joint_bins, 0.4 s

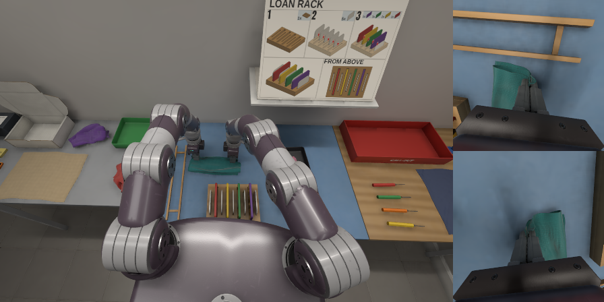R joints -23 87 -2 55 3 46 -69, 516 15 816, -11 0 -99, -99 0 11, 6. L joints 1 71 20 58 0 38 -91, 515 197 818, -12 0 -99, 99 0 -12, 6. Torso joints 815. Base. Head 5 57. Camera 14 7 1678, 54 4 -84, 8 -100 0

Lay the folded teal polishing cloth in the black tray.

125 99 139 161 125 103 130 4 128 101 141 153 127 108 128 3 128 128 128 128 128 128
